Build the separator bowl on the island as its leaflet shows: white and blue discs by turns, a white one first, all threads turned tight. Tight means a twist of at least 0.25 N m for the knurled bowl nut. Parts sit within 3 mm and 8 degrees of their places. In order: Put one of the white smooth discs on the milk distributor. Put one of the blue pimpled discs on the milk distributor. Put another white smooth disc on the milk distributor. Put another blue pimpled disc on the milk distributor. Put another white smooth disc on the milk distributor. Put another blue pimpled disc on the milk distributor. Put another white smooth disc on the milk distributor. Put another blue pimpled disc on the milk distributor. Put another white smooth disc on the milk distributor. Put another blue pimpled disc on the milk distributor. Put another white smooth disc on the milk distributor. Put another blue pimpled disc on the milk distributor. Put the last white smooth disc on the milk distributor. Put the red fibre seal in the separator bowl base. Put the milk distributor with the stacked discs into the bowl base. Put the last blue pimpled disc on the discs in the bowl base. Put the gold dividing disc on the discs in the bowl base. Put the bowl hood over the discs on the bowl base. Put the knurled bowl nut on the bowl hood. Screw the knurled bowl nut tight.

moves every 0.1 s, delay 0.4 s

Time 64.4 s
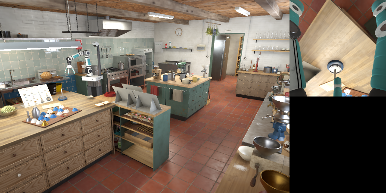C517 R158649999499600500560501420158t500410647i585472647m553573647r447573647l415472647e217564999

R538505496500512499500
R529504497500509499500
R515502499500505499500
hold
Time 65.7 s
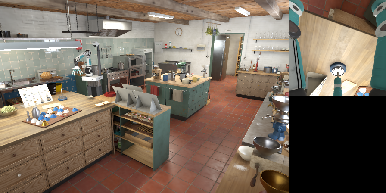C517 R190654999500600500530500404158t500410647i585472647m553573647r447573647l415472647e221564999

B498502499
B496505497
B494508495
R501499502 B492510494
B491512493
B489514492
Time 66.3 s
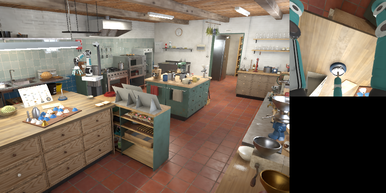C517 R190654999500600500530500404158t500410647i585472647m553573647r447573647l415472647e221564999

B487517490
B485519488
B483521487
B481523486
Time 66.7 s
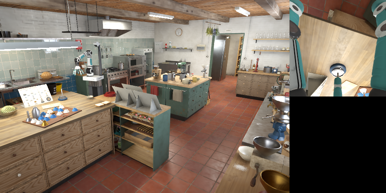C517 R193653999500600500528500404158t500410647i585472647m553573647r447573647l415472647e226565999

B480526485
B479528483
B477530482
B476531481
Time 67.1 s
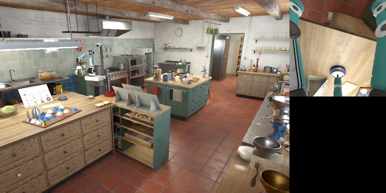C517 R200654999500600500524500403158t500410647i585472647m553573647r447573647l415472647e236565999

B474533480
B473535479
B472537478
B471538477
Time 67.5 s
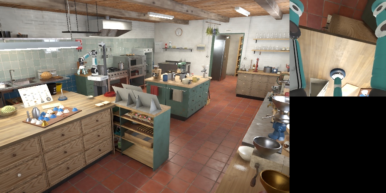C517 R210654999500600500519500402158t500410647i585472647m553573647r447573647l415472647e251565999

B469539477
B469541476
B468542475
B467543474
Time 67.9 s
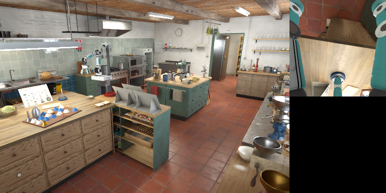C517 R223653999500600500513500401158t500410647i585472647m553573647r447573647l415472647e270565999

B466544473
B466545473
B466545473
B465546473
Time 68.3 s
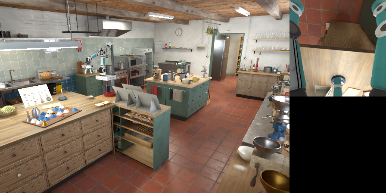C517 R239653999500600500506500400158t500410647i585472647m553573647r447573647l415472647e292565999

B464547472
B464547472
B465546472
B465546472
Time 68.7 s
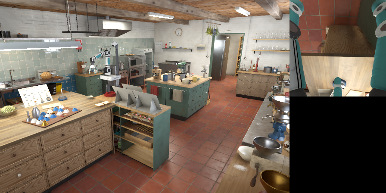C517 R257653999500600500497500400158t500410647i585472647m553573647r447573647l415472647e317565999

B465547473
B465547473
B465546472
B465545473
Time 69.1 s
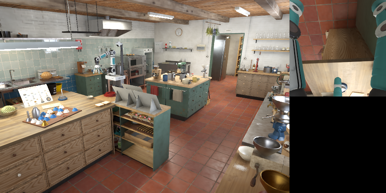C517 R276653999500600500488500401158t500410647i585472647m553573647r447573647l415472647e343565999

B466544474
B467544474
B467543474
B468542475
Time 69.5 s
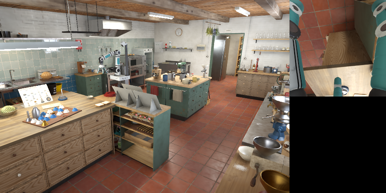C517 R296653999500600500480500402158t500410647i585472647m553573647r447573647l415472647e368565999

B469541475
B470539476
B471537477
B472536478
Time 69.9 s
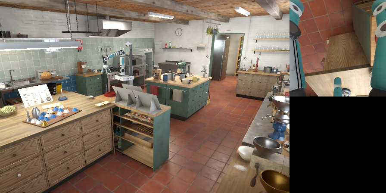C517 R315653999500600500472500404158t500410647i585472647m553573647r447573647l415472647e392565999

B473535479
B474533481
B476531482
B477530482
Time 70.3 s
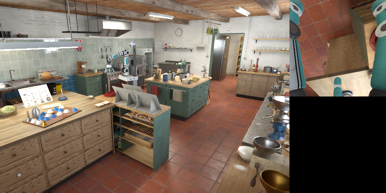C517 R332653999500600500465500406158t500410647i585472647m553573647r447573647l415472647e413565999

B479528483
B480525485
B482523486
B484521487
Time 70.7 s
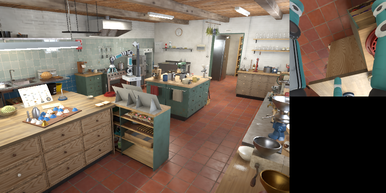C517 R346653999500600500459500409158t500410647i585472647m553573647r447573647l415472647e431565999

B486518489
B487516491
B489514492
B491512493
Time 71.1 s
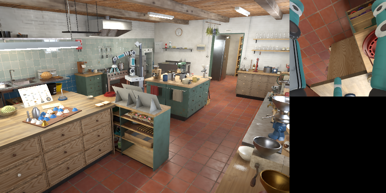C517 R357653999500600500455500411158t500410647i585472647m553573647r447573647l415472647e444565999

B492509494
B494507495
B497504497
B499502499
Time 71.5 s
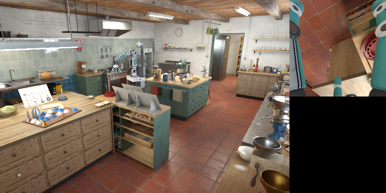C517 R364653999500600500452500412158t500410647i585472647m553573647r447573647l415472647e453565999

B499501500
B499502500
B498505500
B497507500
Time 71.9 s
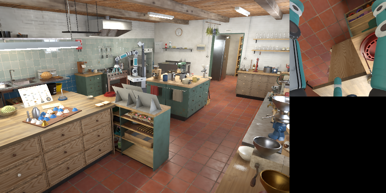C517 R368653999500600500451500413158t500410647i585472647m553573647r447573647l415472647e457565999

B497509500
B496511500
B495513500
B494514500
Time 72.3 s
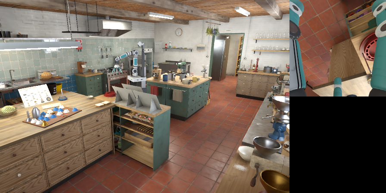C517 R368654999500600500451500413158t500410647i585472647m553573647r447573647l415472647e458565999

B493516500
B492519500
B492521500
B491523500
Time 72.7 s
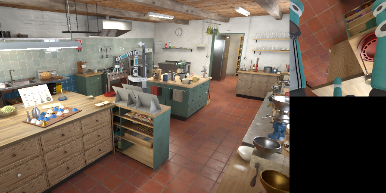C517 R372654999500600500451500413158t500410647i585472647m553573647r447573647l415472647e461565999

B491524500
B490526500
B489528500
B488530500
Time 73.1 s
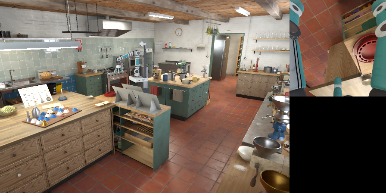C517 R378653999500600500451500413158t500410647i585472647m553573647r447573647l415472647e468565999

B487531500
B487533500
B486535500
B486537500
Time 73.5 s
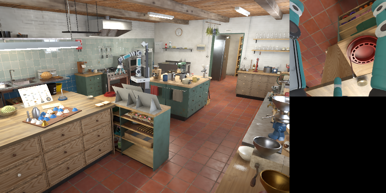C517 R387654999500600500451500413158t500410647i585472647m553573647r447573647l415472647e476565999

B485538500
B484539500
B484541500
B483542500
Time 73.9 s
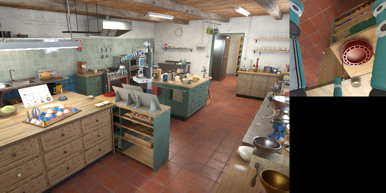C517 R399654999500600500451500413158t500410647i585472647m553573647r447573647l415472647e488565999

B483543500
B482545500
B482546500
B481547500
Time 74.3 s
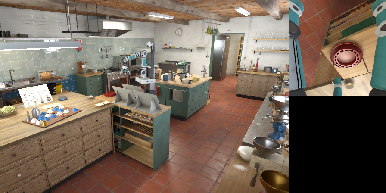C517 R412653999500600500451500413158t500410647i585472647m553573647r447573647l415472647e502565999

B481548500
B481549500
B480550500
B480551499
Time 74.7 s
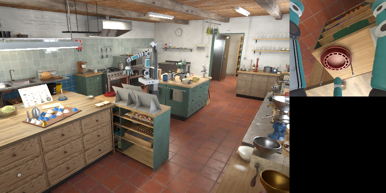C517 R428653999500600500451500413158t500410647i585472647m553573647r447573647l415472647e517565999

B480552499
B479552500
B479553500
B479553500
